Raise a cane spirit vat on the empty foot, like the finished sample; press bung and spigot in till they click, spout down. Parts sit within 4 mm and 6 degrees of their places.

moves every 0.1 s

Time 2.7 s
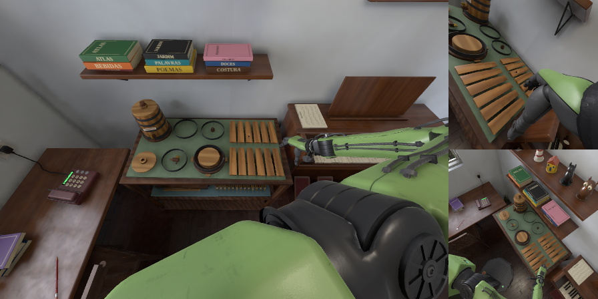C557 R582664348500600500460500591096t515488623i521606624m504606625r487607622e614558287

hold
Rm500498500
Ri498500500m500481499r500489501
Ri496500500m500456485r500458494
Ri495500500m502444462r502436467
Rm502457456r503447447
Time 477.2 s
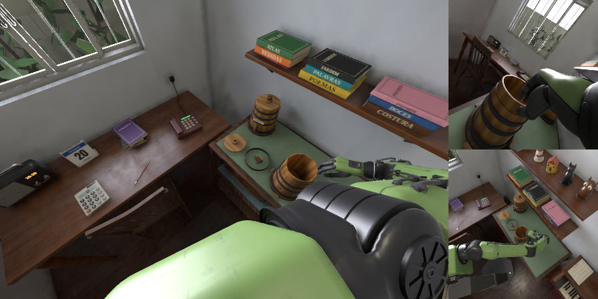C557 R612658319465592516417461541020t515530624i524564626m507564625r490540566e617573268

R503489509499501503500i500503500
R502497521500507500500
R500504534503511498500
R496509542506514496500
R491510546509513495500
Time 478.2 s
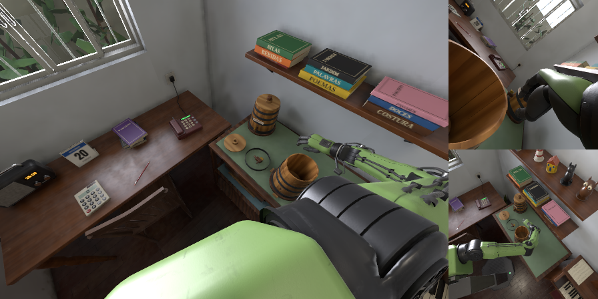C557 R597660359484585551425456549024t515527624i524566626m507566625r490540566e613583271

R453501525510503497500
R451501520506506499500
R452502517501510500500
R456502513498513502500
R464502508496515503500
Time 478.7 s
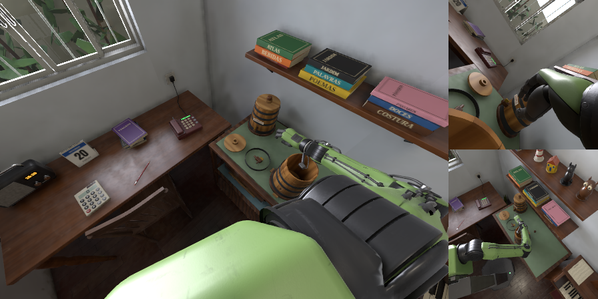C557 R573661369493582556434454559024t515527624i524566626m507566625r490540566e608593269

R472503504494516503500
R478503501493516504500
R482503498492516504500
R485503496492515504500
R487503494492515504500
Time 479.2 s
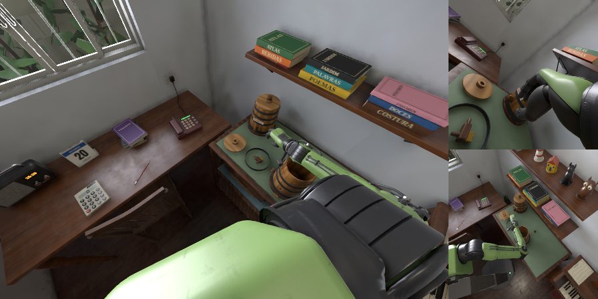C557 R563663368503590544458461582024t515527624i524566626m507566625r490540566e603602266

R488503493492516505500
R488502491492516505500
R489502489492515504500
R490502487492515504500
R489502485492515504500
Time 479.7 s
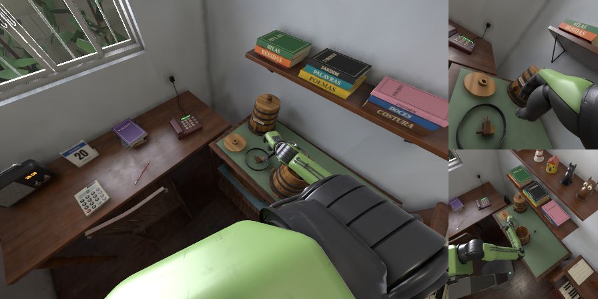C557 R556665361505596528488472595024t515527624i524566626m507566625r490540566e597609263

R489501484491515504500
R488500483491515505500
R488500482492514505500
R490500483492512504500
R491499485493510502500
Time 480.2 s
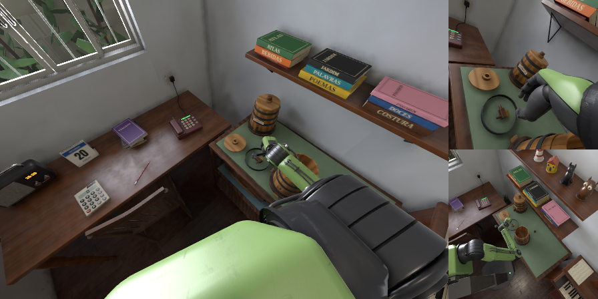C557 R551665352503599512515487598024t515527624i524566626m507566625r490540566e590616261

R493499490495507502500
R496500494497504501500
hold
hold
hold
R499501500
